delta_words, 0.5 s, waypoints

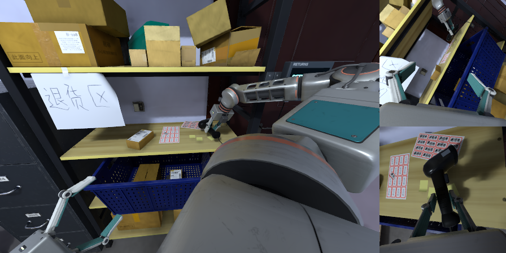R 125 358 675, -26 88 40, 95 15 28, 39. L -244 358 243, 36 1 93, 32 94 -13, 144. Camera 433, 0 45 89, 100 0 0

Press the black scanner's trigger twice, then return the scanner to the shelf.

R right 32 down 42 away 35 tipaway 7 cw 2 tipright 7 close 10 L right 0 tipaway 0
